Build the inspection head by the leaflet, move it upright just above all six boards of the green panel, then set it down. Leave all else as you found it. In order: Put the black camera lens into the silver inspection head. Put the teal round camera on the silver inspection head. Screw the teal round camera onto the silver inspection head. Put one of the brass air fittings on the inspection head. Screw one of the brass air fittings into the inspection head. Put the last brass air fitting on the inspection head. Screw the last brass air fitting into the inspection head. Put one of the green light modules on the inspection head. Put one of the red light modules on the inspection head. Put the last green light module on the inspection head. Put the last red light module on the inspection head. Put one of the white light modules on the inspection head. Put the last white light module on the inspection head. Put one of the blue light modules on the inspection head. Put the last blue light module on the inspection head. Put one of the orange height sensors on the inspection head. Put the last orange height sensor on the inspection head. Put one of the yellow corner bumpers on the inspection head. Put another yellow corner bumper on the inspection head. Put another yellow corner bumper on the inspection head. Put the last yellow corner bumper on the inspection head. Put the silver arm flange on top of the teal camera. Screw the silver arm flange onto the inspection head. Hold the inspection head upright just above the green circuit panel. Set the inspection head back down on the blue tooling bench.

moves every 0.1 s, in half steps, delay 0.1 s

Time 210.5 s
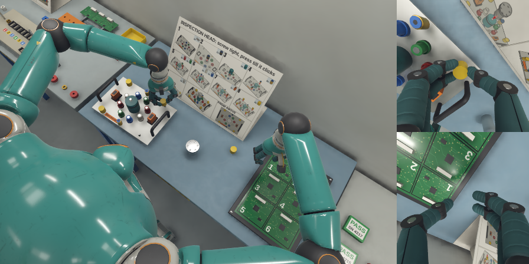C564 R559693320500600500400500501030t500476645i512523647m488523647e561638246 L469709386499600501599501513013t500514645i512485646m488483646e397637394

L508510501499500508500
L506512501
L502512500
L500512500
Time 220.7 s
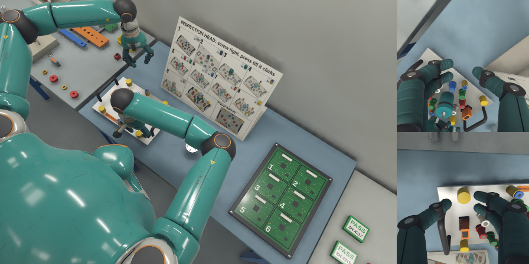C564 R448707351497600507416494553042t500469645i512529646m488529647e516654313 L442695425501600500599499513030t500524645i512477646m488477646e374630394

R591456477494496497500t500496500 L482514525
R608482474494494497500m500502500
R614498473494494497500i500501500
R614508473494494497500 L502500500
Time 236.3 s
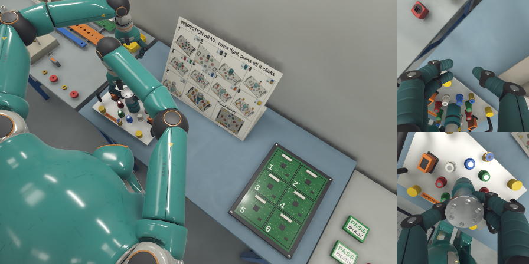C564 R437696382500600500600500499026t500478644i512522646m488522646e484642323 L437698432500600501599500513030t500524645i512477646m488477646e373631393

R502500502500582500500t500498500i500501500m500501500
R500502500500536500500t500498500i500503500m500503500
R500502500t500497500i500504500m500503500
Rt500492500i500507500m500508500
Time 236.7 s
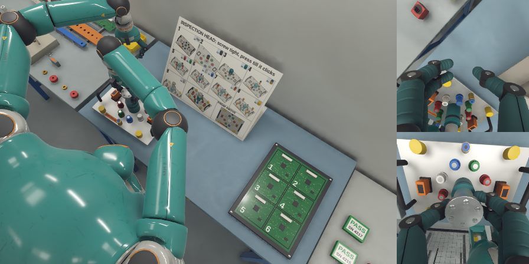C564 R438696382499600499588500453032t500475644i512524646m488525646e483643323 L437698432500600501599500513030t500524645i512477646m488477646e373631394

Ri500506500
Rt500494500i500505500
R500500500500492500500t500497501
R498500498502452502500i500502501
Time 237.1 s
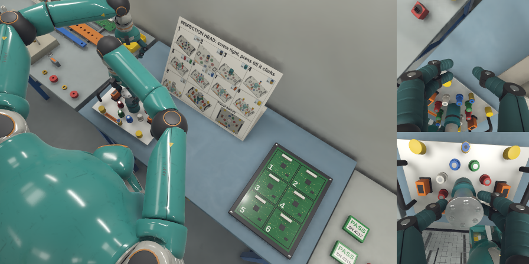C564 R438696382499600499588500453047t500467645i512531646m488532646e483643323 L437698432500600501599500513030t500524645i512477646m488477646e373631394

R498498498502410502500
R500498498500390500500e502490500
R500500500500386500500
R500500500500384500500
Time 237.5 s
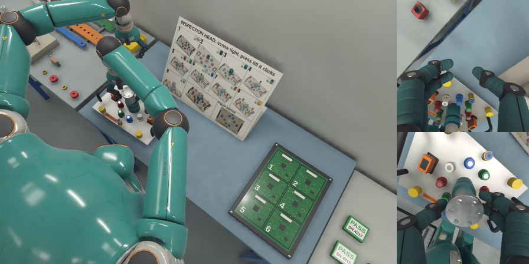C564 R437695382499600499598501518049t500466645i512533647m488532646e484642323 L437698432500600501599500513030t500524645i512477646m488477646e373631394

R502502498500384500500
R502500498500384500500
R502500500500386502500e504490501
R500500500500386502500
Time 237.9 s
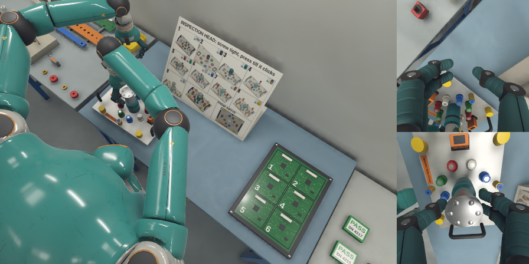C564 R437695381499600499549501587049t500466646i512533647m488532646e484642323 L437698432500600501599500513030t500524645i512477646m488477646e373631394

R500500500500386500500
R500502500500386500500
R502500500500384500500
R502500500500384502500
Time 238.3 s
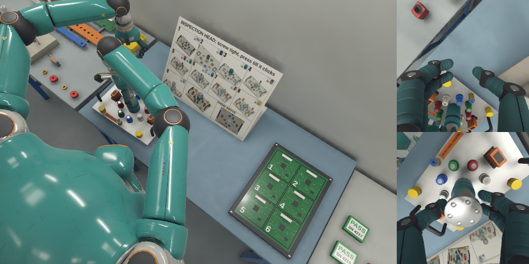C564 R438695381499600499466500594049t500466646i512533647m488532646e485640323 L437698432500600501599500513030t500524645i512477646m488477646e373631394

R502500500500386502500e502492500
R502500500500386500500
R502500502502384500500
R500502502500384500500
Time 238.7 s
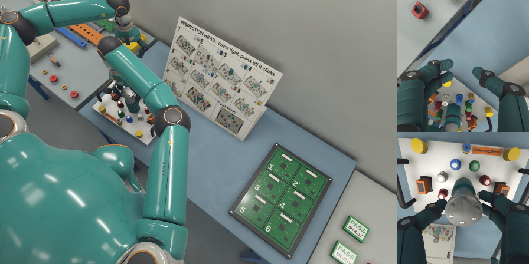C564 R438695381499600499406499535049t500466646i512533647m488532646e485639323 L437698432500600501599500513030t500524645i512477646m488477646e373631393

R500500502500386500500
R500498502500386500500e500492500
R500500500500384500500
R500500500500386500500
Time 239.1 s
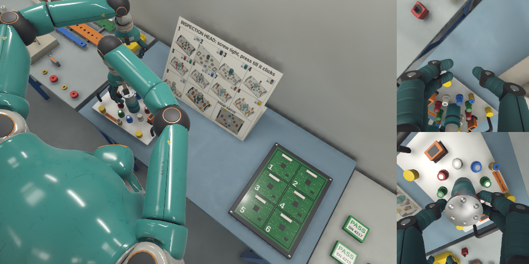C564 R438695382499600499413499451049t500466646i512533647m488532646e485639324 L437698432500600501599500513030t500524645i512477646m488477646e373631394

R498500502502386502500
R498500502500386502500
R498500500500386500500t500504500i500495500m500496500e496492499
R498500500502384500500t500512500i500488500m500488500
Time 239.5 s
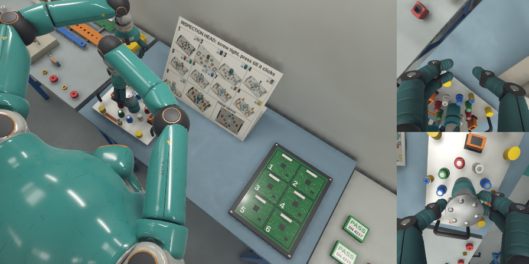C564 R438695382499600499480499402049t500466646i512533647m488532646e484639324 L437698432500600501599500513030t500524645i512477646m488477646e373631394

R500500500502392500500t500512500i500487500
R500502500500434500500t500512500i500488500m500488500
R500500500500476500500t500505498i500495498m500496499
Rt500515493i500488495m500489496
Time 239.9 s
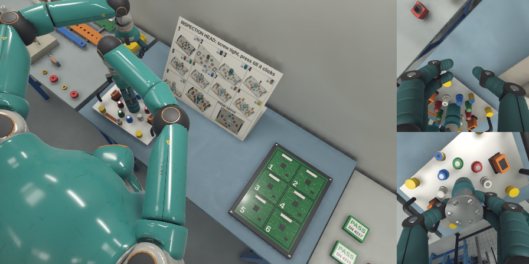C564 R438695382499600499541500409029t500477646i512523648m488522647e484638323 L437698432500600501599500513030t500524645i512477646m488477646e373631394

Rt500525487i500480491m500482492
R500500500500508500500t500526487i500479491m500480492
R500504500500548500500t500527488i500477492m500479492
R500508500500592500500i500478492
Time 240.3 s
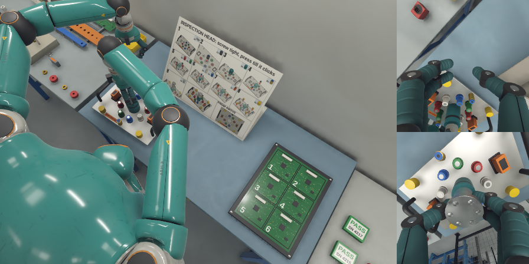C564 R438696382499600499536500407026t500478644i512522646m488522646e484638324 L437698432500600501599500513030t500524645i512477646m488477646e373631394

R500508500500610500500e500502500
R500508500500614500500e502500500
R500508500500616500500e502504500
R500508498500616500500e502506500
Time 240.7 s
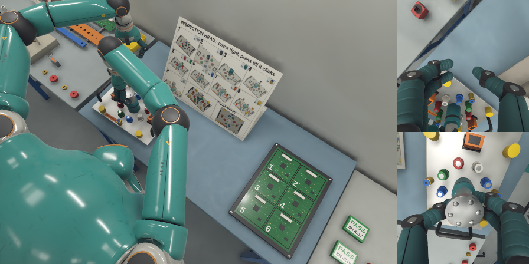C564 R438696382499600499456499410026t500478644i512522646m488522646e484638323 L437698432500600501599500513030t500524645i512477646m488477646e373631393

R500508498500616500500e502506500
R500508498498616500500e502508500
R498508498498614500500e502508502
R498508500500616498500e502508500
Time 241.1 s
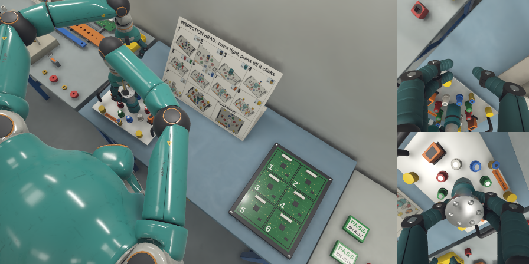C564 R438696382498600499403498475026t500478644i512522646m488522646e485639323 L437698432500600500599500513030t500524645i512477646m488477646e373631393

R498508500500616498500e500506500
R498508500500616500500
R498508500498616500500
R498508500498616500500
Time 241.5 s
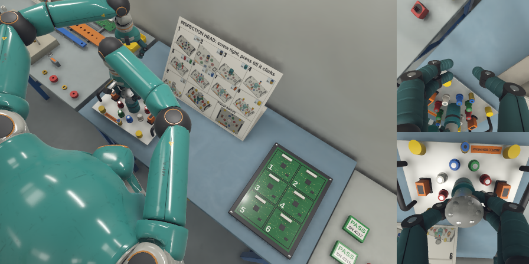C564 R438696381498600500418499558026t500478644i512522646m488521646e485640323 L437698432500600501599500513030t500524645i512477646m488477646e373631394

R498508500500616498500
R498508500500616498500e498504500
R498508502498616500500e496502499
R498508502498616500500e494504499
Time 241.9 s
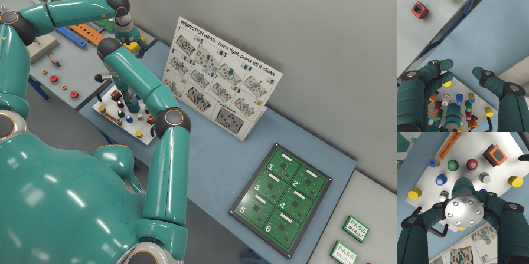C564 R438696381499600500491500600026t500478644i512522646m488521646e485641323 L437698432500600501599500513030t500524645i512477646m488477646e373631394

R498508502498616500500e496508499
R498508502498616500500e496508499
R498508502500616500500e496508499
R498508502500616500500
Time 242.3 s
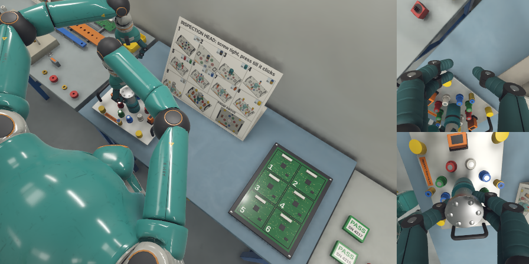C564 R437696381499600500570501572026t500478644i512522646m488521646e485641323 L437698432500600501599500513030t500524645i512477646m488477646e373631394

R500508502498616500500
R500508502498616502500t500520492i500483494m500484494
R500504502500616500500t500507498i500494499m500494499
R500500502500608500500t500499500i500501500m500501500e498502500
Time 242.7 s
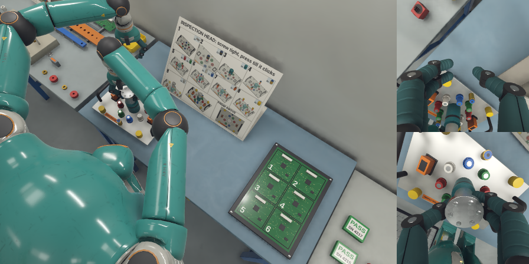C564 R437696382499600500600501493027t500478644i512522646m488522646e484643323 L436698432500600501599500513030t500524645i512477646m488477646e373631393

R500500502500568500500t500498500i500502500m500502500
Rt500497500i500503500m500503500
R500502500500504502500t500497500i500504500m500503500
Rt500492500i500508500m500508500
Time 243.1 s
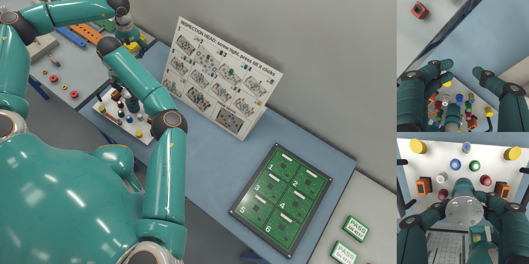C564 R437696382499600500589500454033t500475645i512525647m488525646e483643323 L437698432500600501599500513030t500524645i512477646m488477646e373631393

R500500500
hold
Rt500497501
R500500500500482500500
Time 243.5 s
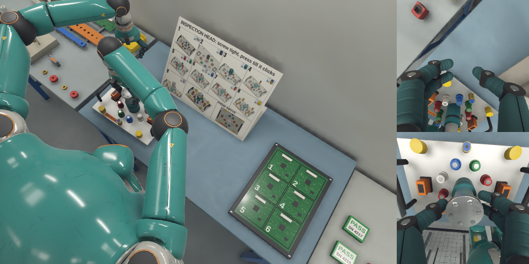C564 R437696382499600500589501454047t500468645i512532647m488532646e483643323 L437698432500600501599500513030t500524645i512477646m488477646e373631393

R500500500500438500500
R500498498500402500500
R500498498500388500500
R500500498500386500500e502490502
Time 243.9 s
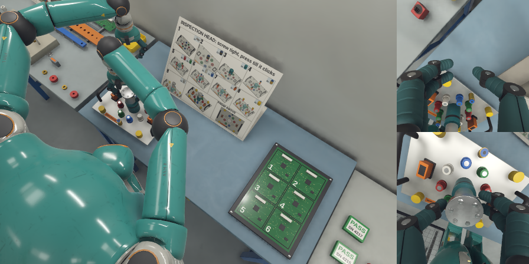C564 R437695382499600499600501504049t500466646i512532647m488532646e483643323 L437698432500600501599500513030t500524645i512477646m488477646e373631393

R500502500500386500500
R502500500500384500500
R502500498500386500500
R502500498500386500500
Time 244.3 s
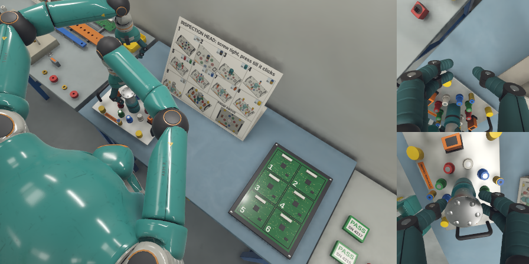C564 R438696382499600499561501579049t500466646i512532647m488533646e484642323 L437698432500600501599500513030t500524645i512477646m488477646e373631393

R500500500500386502500e504492501
R500500500500386502500
R502500500500386500500
R502500500500386500500
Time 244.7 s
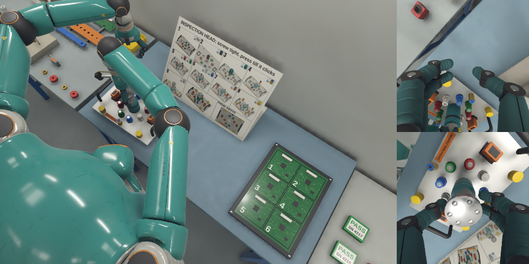C564 R438695381499600499480500598049t500466646i512532647m488533646e485640323 L437698432500600501599500513030t500524645i512477646m488477646e373631394

R502500500500386500500
R500502500500386500500e500492500
R500502502500384500500
R502498502500384500500
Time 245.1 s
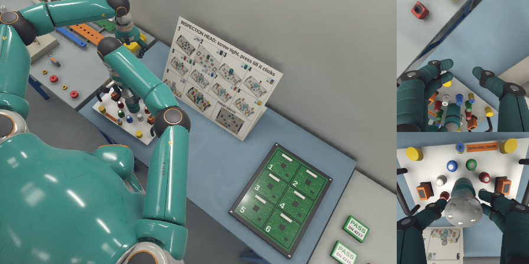C564 R438696381499600500412500548049t500466646i512532647m488533646e485640323 L437698432500600501599500513030t500524645i512477646m488477646e373631393

R500500502500386502500
R500500502500386500500
R500500500500386500500
R500500500500384500500e498492502
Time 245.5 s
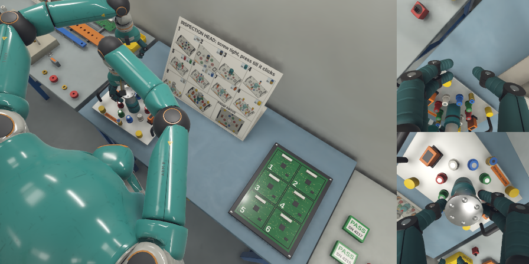C564 R438696382499600500406499465049t500466646i512532647m488533646e485639323 L437698432500600501599500513030t500524645i512477646m488477646e373631393

R500500502500384500500
R498500502500386500500
R498502500500386500500
R498500500500384500500t500507500i500493500m500494501
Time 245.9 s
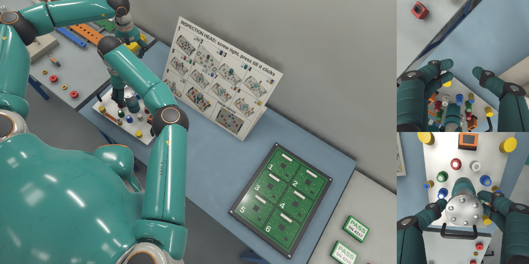C564 R438696382499600499466499406049t500466646i512532647m488533646e484638323 L437698432500600501599500513030t500524645i512477646m488477646e373631393

R500500500500386500500t500512500i500488500m500489501e500494500
R498500500500404502500t500513500i500488500m500488500
R500500500500446500500t500508500
Rt500506497i500495498m500496498
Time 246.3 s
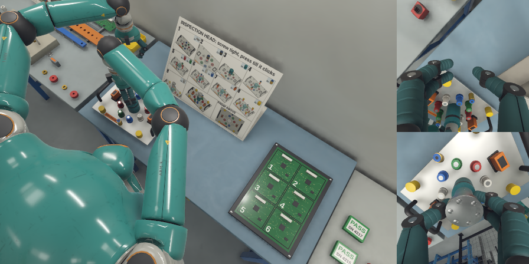C564 R438696382499600499539500408030t500477646i512523647m488523647e484638323 L437698432500600501599500513030t500524645i512477646m488477646e373631393

Rt500517493i500487495m500488496
Rt500526487i500479491m500480492
R500500500500518500500t500527487i500479492m500480492
R500506500500562500500t500527487i500478492m500479492
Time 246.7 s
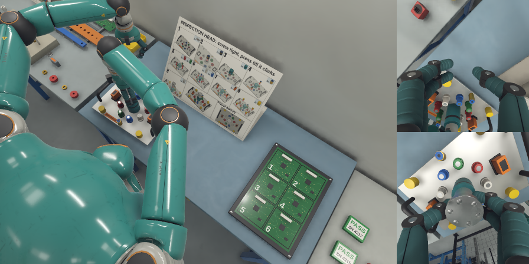C564 R438696382500600499540499409027t500478645i512522646m488522646e484638323 L437698432500600501599500513030t500524645i512477646m488477646e373631393

R502508500500600500500
R502508500500614500500e504504501
R500508500500616500500e506502501
R500508498500616500500e506504501
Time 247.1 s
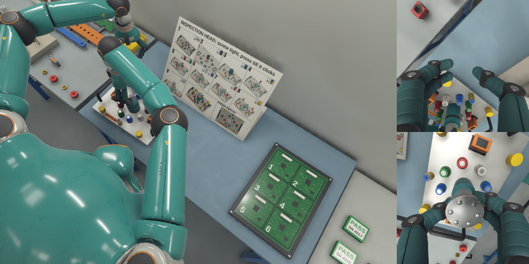C564 R438696382499600499470499405026t500479644i512522646m488522646e483639323 L437698432500600501599500513030t500524645i512477646m488477646e373631393

R500508498500616500500
R500508498500616498500
R498508498500616498500
R498508500500616498500
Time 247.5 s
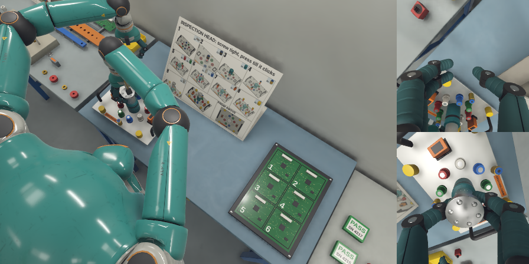C564 R438696382499600499408499461026t500479644i512522646m488522646e484639323 L437698432500600501599500513030t500524645i512477646m488477646e373631393

R498508500500616500500e502504500
R498508500500614498500e502502500
R498508500500616498500e500504500
R498508500500616498500
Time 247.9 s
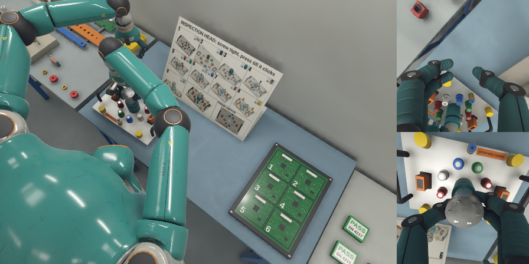C564 R438696381499600499411499545026t500479644i512522646m488522646e485640323 L437698432500600501599500513030t500524645i512477646m488477646e373631394

R498508500500616498500
R498508502498616500500
R498508502498616500500
R498508502500616498500e496502499
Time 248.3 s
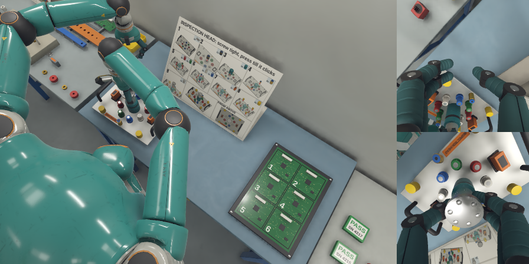C564 R438696381499600499477500597026t500478644i512522646m488522646e485641323 L437698432500600501599500513030t500524645i512477646m488477646e373631394

R498508502500614498500e496500499
R498508502498616500500e496506499
R500508502498616500500e494510501
R500508502498616500500e496508499
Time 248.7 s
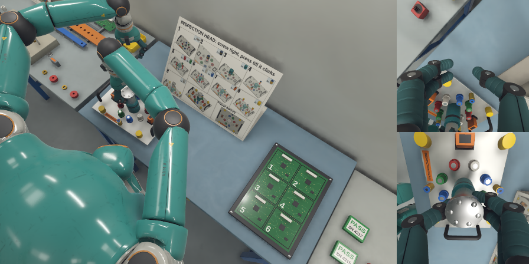C564 R437696381499600500559501581026t500479644i512522646m488522646e484642323 L436698432500600501599500513030t500524645i512477646m488477646e373631393

R500508502500616500500
R500508502500616500500
R500506502498616500500t500517494i500486496m500487496
R500502502498616500500t500503499i500497499m500498499
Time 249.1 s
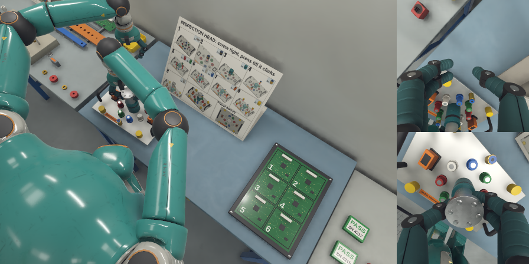C564 R437696382499600500600501508026t500479644i512522646m488522646e484643323 L437698432500600501599500513030t500524645i512477646m488477646e373631393

R500500502500598500500t500499500i500501500m500501500
R500500500500554500500t500498500i500502500m500502500e502498500
Rt500497500i500503500m500503500
Rt500494500i500506500m500506500
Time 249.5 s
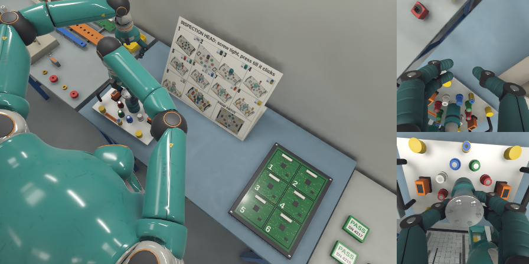C564 R437696382500600499588500453031t500476645i512524646m488524646e483644323 L437698432500600501599500513030t500524645i512477646m488477646e373631394

Rt500491500i500508500m500507500
Ri500506500
hold
R500500500500476502500
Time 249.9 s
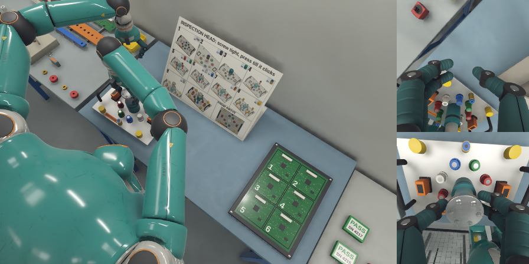C564 R437696382500600499588500453047t500467645i512532646m488531646e483643323 L437698432500600501599500513030t500524645i512477646m488477646e373631394

R500500500500432502500t500499501
R500500498502402500500t500500501
R500500498502392500500m500501500
R500500498500390500500
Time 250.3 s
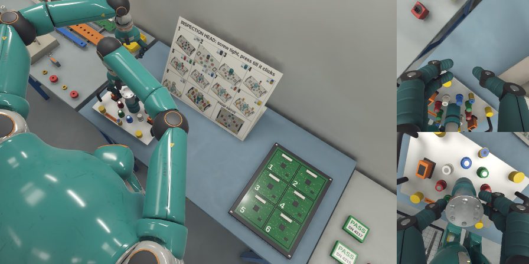C564 R437696382499600500600501505049t500466646i512532646m488532646e484643323 L437698432500600501599500513030t500524645i512477646m488477646e373631394

R502500500500392500500e502488500
R502500500500392500500
R502500498500392500500
R500502498500390502500
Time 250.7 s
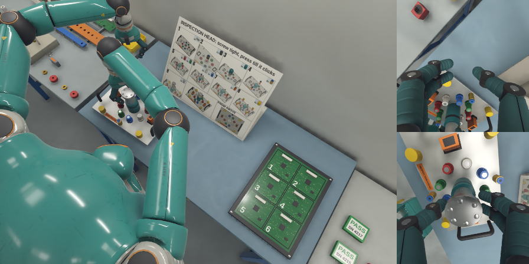C564 R438696381499600500565501576049t500467646i512532646m488532646e484642323 L437698432500600501599500513030t500524645i512477646m488477646e373631393

R500500500500390502500
R500500500500390500500
R502500500500392500500e500490500
R502500500500392500500
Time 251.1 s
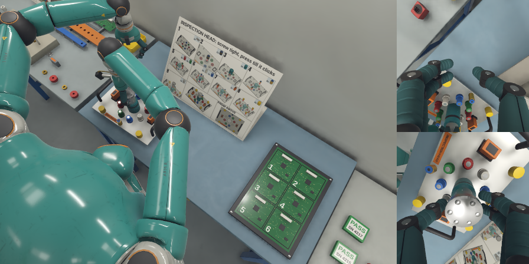C564 R438696381499600499488500599049t500467646i512532646m488532646e485642323 L437698432500600501599500513030t500524645i512477646m488477646e373631393

R502500502500392500500
R500502500500392500500
R500500500500390500500
R502500500500390500500
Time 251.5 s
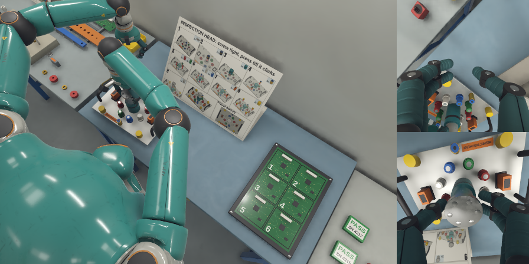C564 R438696381499600500419499559049t500467646i512532646m488532646e485640323 L437698432500600501599500513030t500524645i512477646m488477646e373631393

R502500502500392500500e502492502
R500500502500392500500t500509500i500492501m500492501
R500500502500392500500t500512500i500489501m500489501
R500498502500414500500t500513500i500488500m500488500
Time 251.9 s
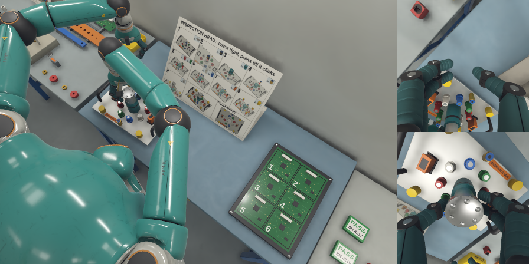C564 R438696382499600499402499481040t500471646i512529647m488529647e485640323 L437698432500600501599500513030t500524645i512477646m488477646e373631394

R500500500500458500500t500502499i500498499m500499499
Rt500508497i500493498m500495498
Rt500519492i500485495m500486495
Rt500529487i500478492m500479493
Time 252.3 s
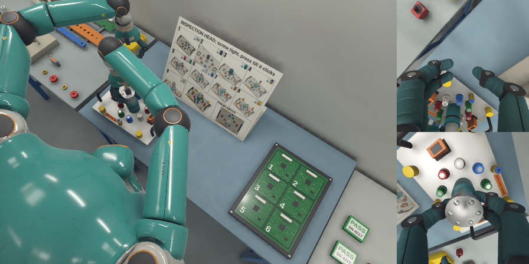C564 R438696382499600499411499454029t500477645i512523647m488523646e485640323 L437698432500600501599500513030t500524645i512477646m488477646e373631394

R500502500500526500500m500480493
R498506500500572500500i500478492m500479493e500500498
R498510498500604500500
R498508498500616500500
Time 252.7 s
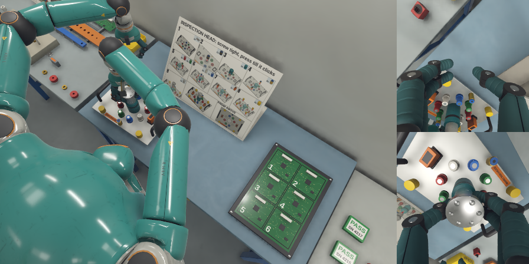C564 R438696382499600499401499487026t500479645i512522646m488522646e485640323 L437697432500600501599500513030t500524645i512477646m488477646e373631394

R498508500500616500500
R498508500498616498500
R498510500498616498500e496502499
R498510500500616500500
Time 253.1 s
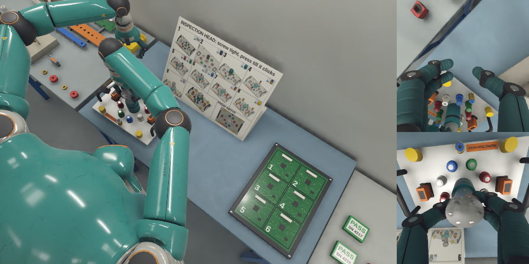C564 R438696381499600499426500568026t500479645i512522646m488522646e485641323 L437698432500600501599500513030t500524645i512477646m488477646e373631394

R498510502500616500500
R498510502498618500500
R498510502498618500500
R500510502498618500500e494506499
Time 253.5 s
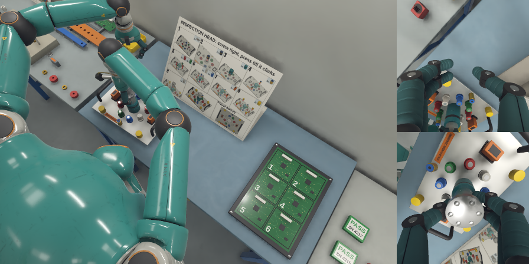C564 R438696381499600500504500600026t500479645i512522646m488522646e485642323 L437698432500600501599500513030t500524645i512477646m488477646e373631394

R500510502498604500500e494502499
R500510502498582498500e496504499
R500510502498568500500e498508502
R502510502498564500500e498508500
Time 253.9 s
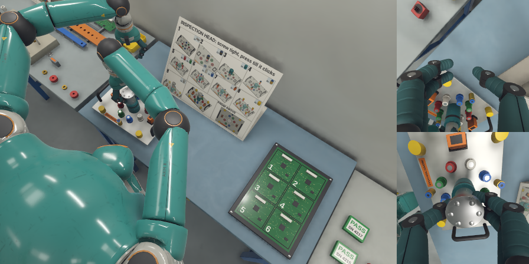C564 R437697381499600500568501573026t500479645i512522646m488522646e484642323 L436698432500600500599500513030t500524645i512477646m488477646e373631393

R502510502500564500500
R502510500500564500500
R502510500498550500500
R502510500498526500500
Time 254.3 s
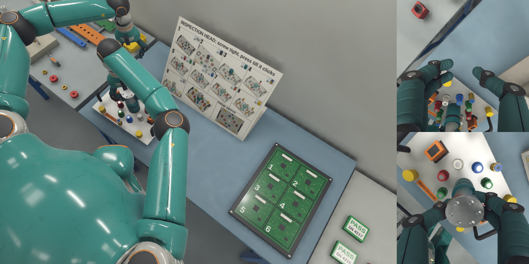C564 R437697381499600500593501536026t500479645i512522646m488522646e485643323 L436698432500600501599500513030t500524645i512477646m488477646e373631394

R502510500
hold
hold
R502510500498524502500
R502510500498544502500
